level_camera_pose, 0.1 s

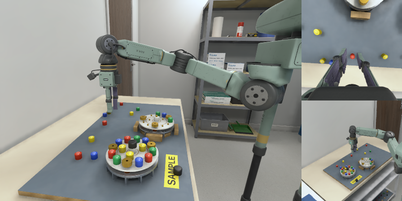R -162 218 630, 2 100 0, -6 0 -100, 28. Base. Camera 315, 1 28 96, 100 -2 0
R460554408502600500494500400028 B500500500

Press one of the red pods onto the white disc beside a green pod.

R453560407500600500497500400028
